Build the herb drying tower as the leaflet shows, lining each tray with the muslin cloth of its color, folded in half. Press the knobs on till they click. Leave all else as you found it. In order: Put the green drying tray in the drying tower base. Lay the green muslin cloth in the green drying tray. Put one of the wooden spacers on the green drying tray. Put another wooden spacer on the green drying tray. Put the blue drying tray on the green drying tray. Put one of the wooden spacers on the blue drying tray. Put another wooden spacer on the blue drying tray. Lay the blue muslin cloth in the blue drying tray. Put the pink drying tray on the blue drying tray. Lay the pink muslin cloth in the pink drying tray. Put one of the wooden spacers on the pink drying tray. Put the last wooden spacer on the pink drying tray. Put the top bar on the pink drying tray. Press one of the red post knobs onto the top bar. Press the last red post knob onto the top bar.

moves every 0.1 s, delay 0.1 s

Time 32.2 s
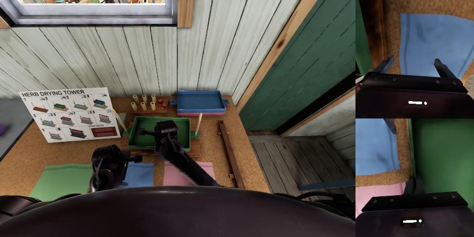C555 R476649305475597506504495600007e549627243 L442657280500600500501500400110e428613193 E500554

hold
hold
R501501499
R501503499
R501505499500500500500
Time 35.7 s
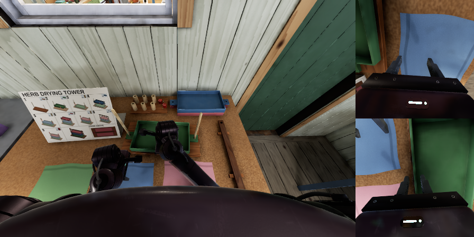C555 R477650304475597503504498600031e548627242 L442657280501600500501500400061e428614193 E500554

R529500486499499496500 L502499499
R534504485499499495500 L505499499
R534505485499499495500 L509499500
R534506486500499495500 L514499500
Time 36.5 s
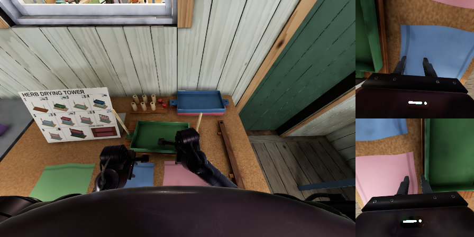C555 R503650293487599501501499600031e571627237 L449657280500600500501500400045e423614197 E500554

R534505486500500495500 L529497501
R534505485499499495500 L529498500
R533506485499499495500 L528498501
R530505487500499496500 L525498501500500500500
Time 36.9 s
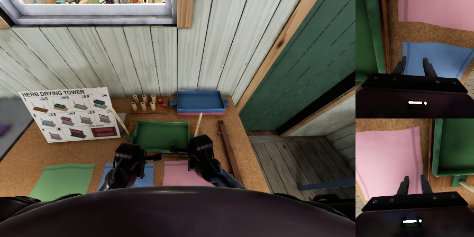C555 R517653287494600501500499600031e583624230 L461656281500600500501500400045e418617206 E500554

R525504490500499496500 L520498500
R518503492 L515498500
R512502495500500498500 L510499500
R506501497 L505500499
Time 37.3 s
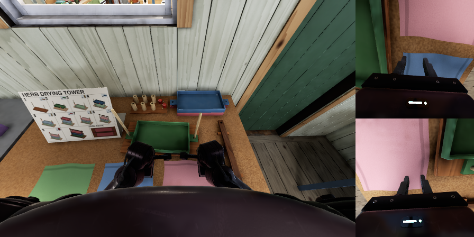C555 R528654282499600500499500600031e592619224 L470655282500600500501500400045e417619213 E500554

hold
hold
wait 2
L502500499
L502500498
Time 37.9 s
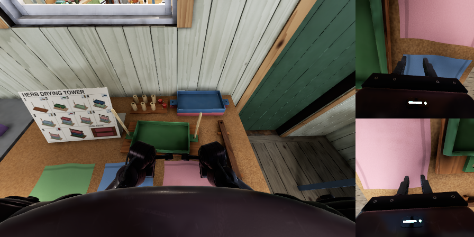C555 R529654282500600500499500600031e593619224 L471655282500600500501500400045e418620214 E500554

L502500497
hold
hold
hold
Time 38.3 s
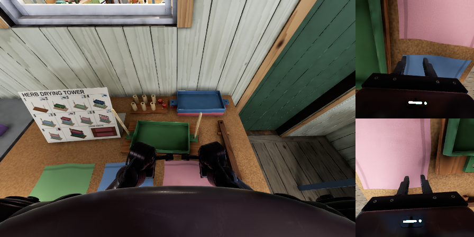C555 R529654282500600500499500600031e593619224 L471655281500600500501500400045e417620214 E500554

Le503499494
Le511500487
Le517500481
Le520500480
Le521500482
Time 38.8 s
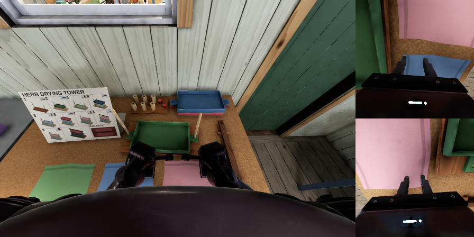C555 R529655282500600500499500600031e593619224 L471655281500600500501500400045e422620210 E500554

Le522500483
Le517499487
hold
hold
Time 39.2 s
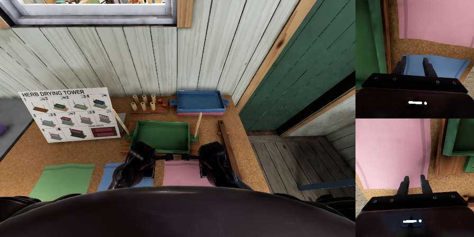C555 R529654282500600500499500600031e593619224 L471655281500600500501500400045e430620204 E500554

hold
B500502500
B499507500
B498514501
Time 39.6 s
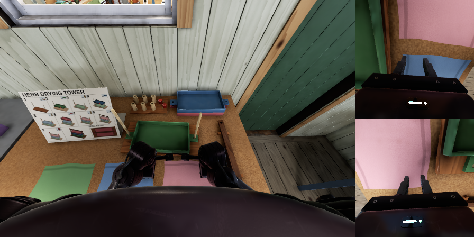C555 R529655282500600500499500600031e593619224 L471655281500600500501500400045e430620204 E500554

B496522501
B495529501
L500500499 B495535501
B494540502
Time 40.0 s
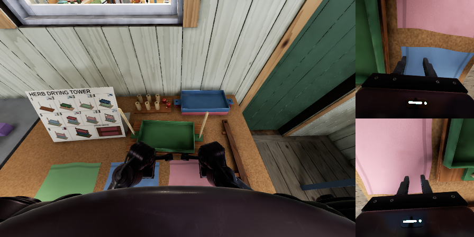C555 R529655282500600500499500600031e592619224 L471655281500600500501500400045e429620204 E500554

B493546502
B493551502
B492556503
R498499499500500500500 B491560503
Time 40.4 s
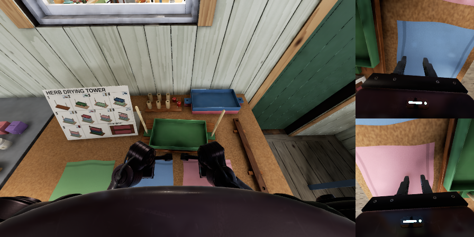C555 R527655282500600500499500600031e587619224 L469655281500600500501500400045e425620202 E500554

B490563503
B490565503
B490566503
B490567502
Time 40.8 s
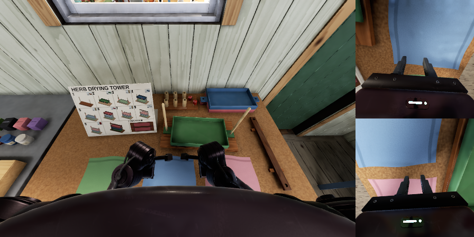C555 R528655282500600500499500600031e591619224 L470655281500600500501500400045e429620203 E500554

B490567502
B490567503
B490565503
B490562503
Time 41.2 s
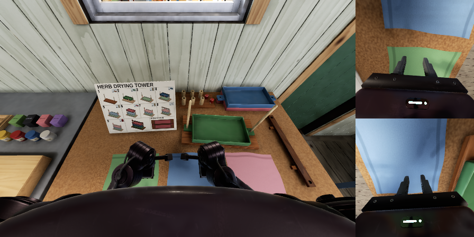C555 R528655282500600500499500600031e591619224 L470655281500600500501500400045e429620203 E500554

B491559503
B492556503
B492552502
B493547502
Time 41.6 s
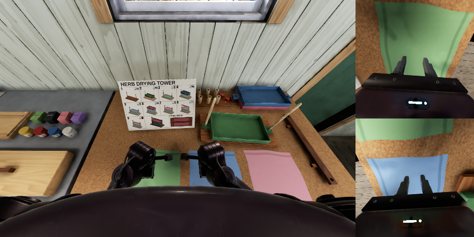C555 R528655282500600500499500600031e591619225 L470655281500600500501500400045e429620203 E500554

B494542502
B495535501
B496529501
B496523501
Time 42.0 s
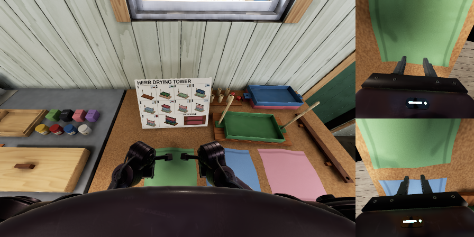C555 R528655282500600500499500600031e592619225 L470655281500600500501500400045e430620203 E500554

B497516501
B499508500
hold
hold
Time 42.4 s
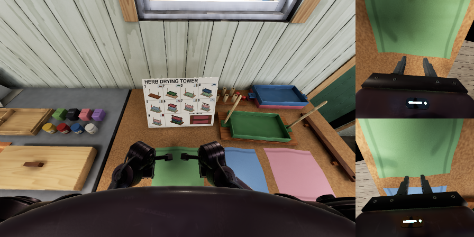C555 R528655282500600500499500600031e592619225 L470655281500600500501500400045e430620204 E500554

hold
hold
hold
hold
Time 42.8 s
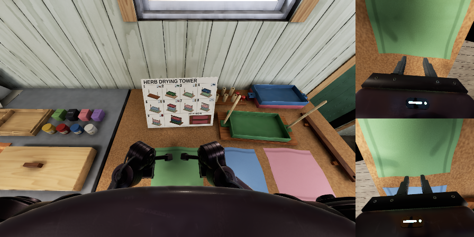C555 R528655282500600500499500600031e591619224 L470655281500600500501500400045e428620203 E500554

hold
hold
R500501499500500500515 L500501499
R500503499 L500503499
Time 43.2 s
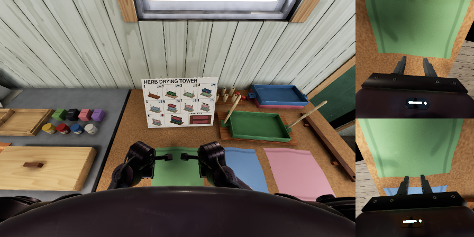C555 R528655282500600500499500600031e591619224 L470655281500600500501500400045e429620203 E500554

R501506498 L500506499
R501508498 L501508499
R502511498 L501511498
R502513498 L501513498
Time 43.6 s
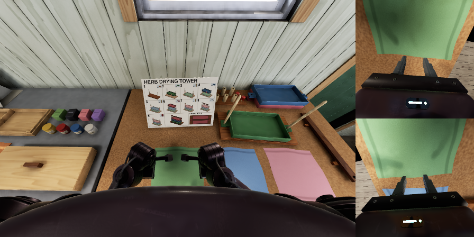C555 R528657282500600500499500600046e591619223 L470657281500600500501500400045e428619203 E500554

R502513498 L501513499
R501512498 L501512499
R501511498 L501511499
R501509499 L501509499
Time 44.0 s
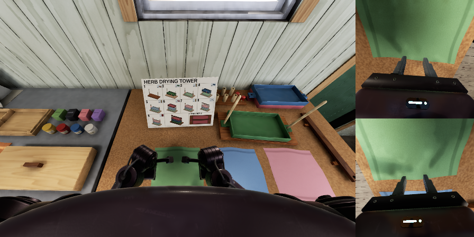C555 R529663281500600500499500600046e589619219 L471663281500600500501500400045e427619202 E500554

R501506499 L501506499
R501504499 L500504499
R500502499 L500502499
hold
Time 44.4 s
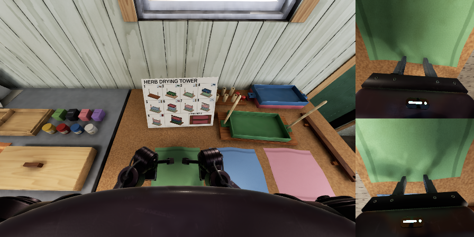C555 R530666281500600500499500600046e588619217 L471666281500600500501500400045e427619202 E500554

hold
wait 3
R499499499 L499499499
L498499499
L499499499
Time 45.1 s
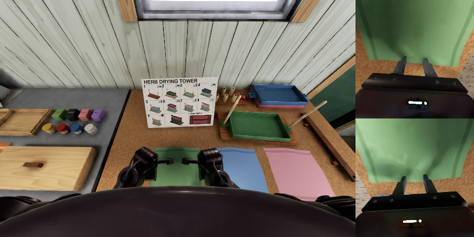C555 R529666281500600500499500600046e588619217 L471666281500600500501500400045e427619202 E500554

hold
hold
R500501499 L500501499
R500503499 L501503499501500500500
R500504499 L501504499
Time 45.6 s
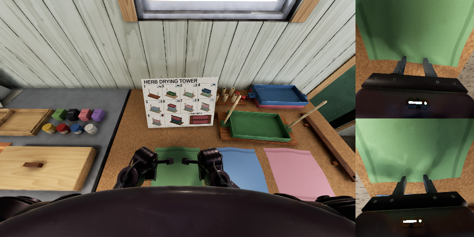C555 R529667281500600500499500600046e588619217 L471667281500600500501500400045e427619202 E500554

R500503499 L500504500
R500502499
hold
hold
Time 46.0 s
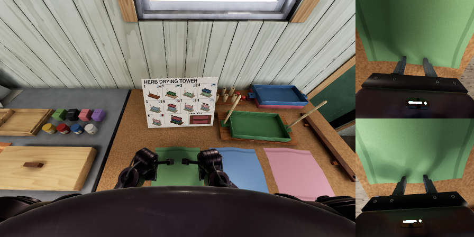C555 R529668281500600500499500600046e587619217 L471668281500600500501500400045e426619202 E500554

R500501499500501500497 L500500499500501500497
L500500499500501500508
R500501499500500500500
R500501499500500500508
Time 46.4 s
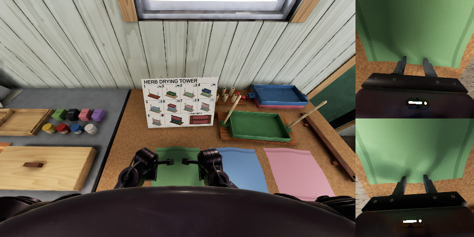C555 R529668281500600500500500600046e587619217 L471668281500600500500500400043e426619202 E500554

L500500500501500500497
R500501499500500500497
hold
L500501499
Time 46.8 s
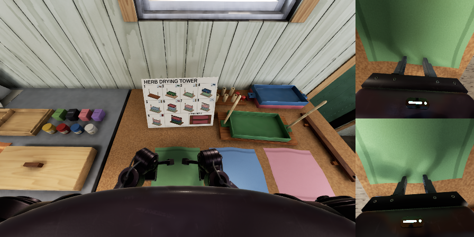C555 R529668281500600500500500600043e587619217 L471668281500600501500501400043e426619203 E500554

hold
R500501499500500500497 L500500500500500500497
hold
R500501499500500500497 L500501500500500500497
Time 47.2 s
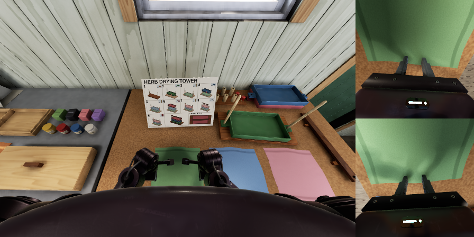C555 R529668281500600500500500600037e587619217 L471668281500600500500500400036e426619203 E500554

hold
R500501499500500500497 L500500500501500500497
hold
R500501500500500500497 L500501499500500500497
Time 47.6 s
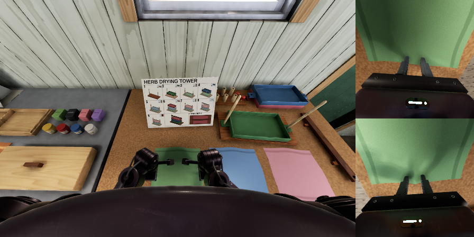C555 R529668281500600500499500600032e587619217 L471668281500600501500501400031e426619203 E500554

hold
R500501499500500500497 L500500500500499500497
hold
R500501499500500500497 L500501500500500499497
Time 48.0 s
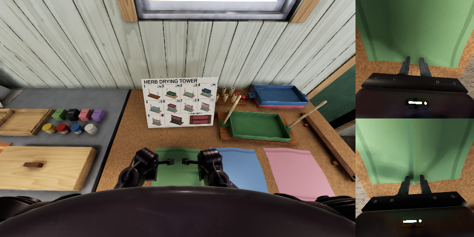C555 R529668281500600500499500600027e587619217 L471668281500600500501500400025e426619203 E500554

hold
R500501499500500500497 L500500499501500500497
hold
R500501500500500500497 L500501500500500500497
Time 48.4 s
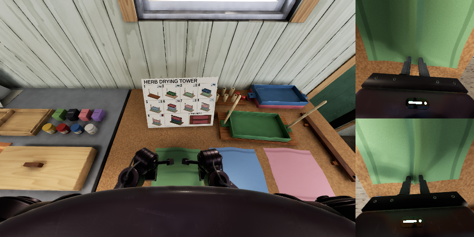C555 R529668281500600500499500600022e587619217 L471668281500600501501501400019e426619202 E500554

hold
R500501499500500500497 L500500499500500500497
hold
R500501499500500500497 L500501500500500500497
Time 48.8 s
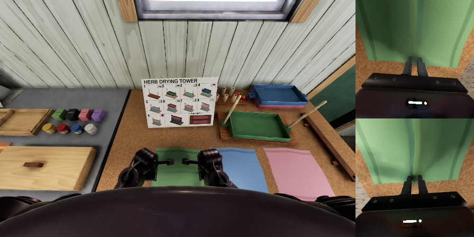C555 R529668281500600500499500600016e587619217 L471668281500600500501500400014e426619202 E500554

hold
R500501499500500500497 L500500500501500500497
hold
R500501500500500500497 L499501499500500500497
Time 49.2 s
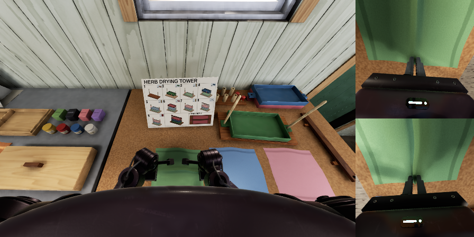C555 R529668281500600500499500600011e587619216 L471668281500600501501501400006e426619202 E500554

hold
R500501499500500500497
hold
hold
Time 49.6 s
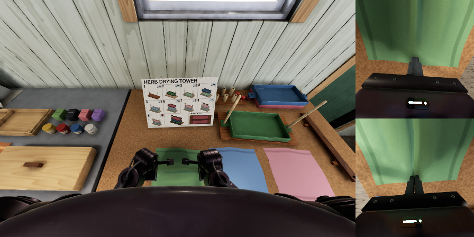C555 R529668281500600500499500600002e587619216 L471668281500600501501501400000e426618202 E500554

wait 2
R500501500500500500508 L500499499
L500498499
L499496500
L499496500499500500500
hold
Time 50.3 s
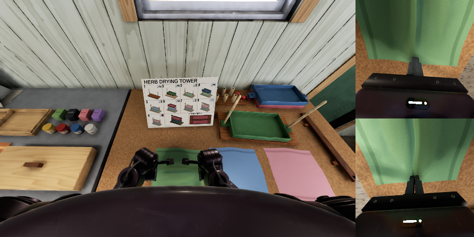C555 R529668281500600500499500600002e587619216 L471667281500600500501500400000e426619202 E500554

hold
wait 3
L501499500501500500540
L501498500501500500540
L500499499500500500540
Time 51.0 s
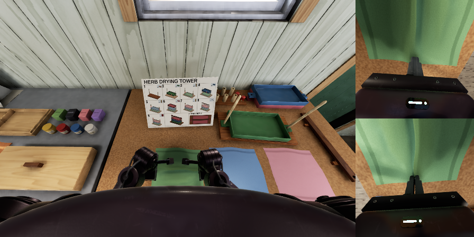C555 R529668281500600500499500600002e587619216 L471667281500600500501500400000e427619202 E500554

L500500499500500500540
L500500499500500500534
hold
hold
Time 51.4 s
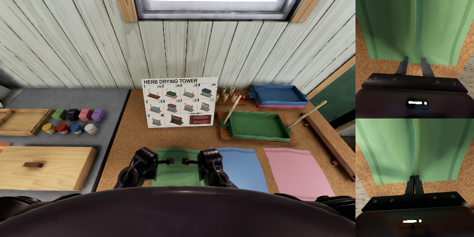C555 R529668281500600500499500600002e587619216 L471667281500600500501500400042e426619203 E500554

hold
L499502500
L499504500
L500504500
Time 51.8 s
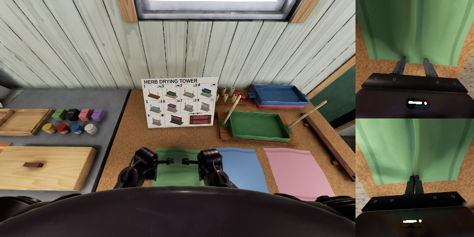C555 R529668281500600500499500600002e587619216 L471667281500600500501500400048e426619202 E500554

L500504500500500501500
hold
hold
hold
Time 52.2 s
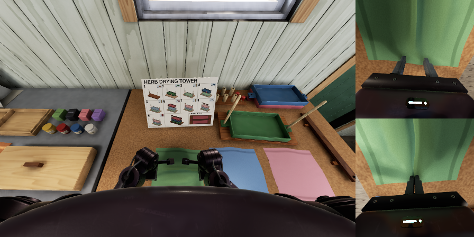C555 R529668281500600500499500600002e587619217 L471668281499600500500500400048e426619203 E500554

L499502499500500500497
L499502499500500500496
L500502499500500500509
hold
L499502499500500500497
hold
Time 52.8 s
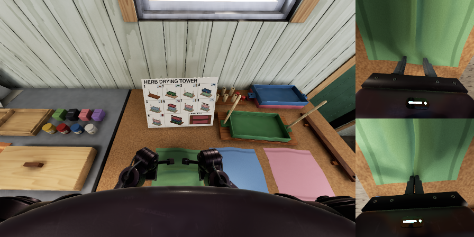C555 R529668281500600500499500600002e587619217 L471668281499600500500500400044e426619203 E500554

hold
hold
hold
L500502500500500500497
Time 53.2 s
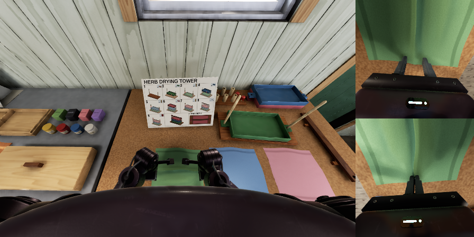C555 R529668281499600500499500600002e587619216 L471668281499600500500500400041e426619203 E500554

hold
L499502499500500500497
hold
L499502499500500500497
